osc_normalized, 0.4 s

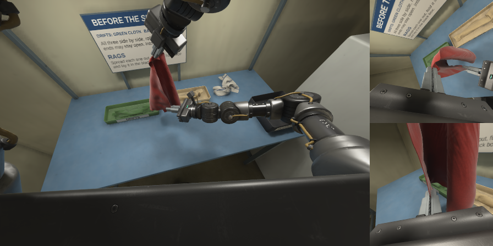R 520 55 186, 38 88 -28, 92 -39 0, 2. L 558 75 442, 41 49 -77, -43 -64 -63, 2. Base. Head -3 57. Camera 120 -4 670, 54 -3 -84, -5 -100 0

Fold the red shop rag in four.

[0.058, -0.191, 0.118, -0.210, 0.030, 0.071, 0.90, -0.038, 0.072, -0.067, -0.120, 0.008, -0.198, 1.00, 0.000, 0.000, 0.000, 0.000, 0.000]
